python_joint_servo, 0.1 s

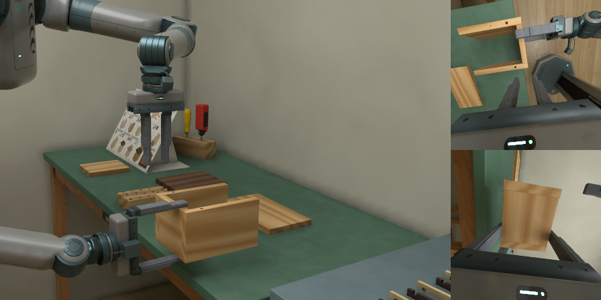R joints -18 22 -8 97 146 -24 139, 516 -218 111, 87 49 1, -1 0 100, 119. L joints 80 3 -95 105 78 -87 42, 453 -107 253, 0 0 -100, -88 -48 0, 36. Torso joints 879. Base. Camera 525 -1381 599, 7 97 -25, 100 -7 3
right.servo_j([-0.321, 0.378, -0.144, 1.694, 2.539, -0.422, 2.435])
right.gripper.move(0.119)
left.servo_j([1.392, 0.053, -1.661, 1.836, 1.369, -1.520, 0.728])
left.gripper.move(0.036)
torso.move(0.879)
base.move(0.000, 0.000, 0.000)

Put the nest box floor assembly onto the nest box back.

right.servo_j([-0.320, 0.367, -0.134, 1.683, 2.546, -0.446, 2.427])
right.gripper.move(0.109)
left.servo_j([1.393, -0.001, -1.655, 1.744, 1.378, -1.517, 0.690])
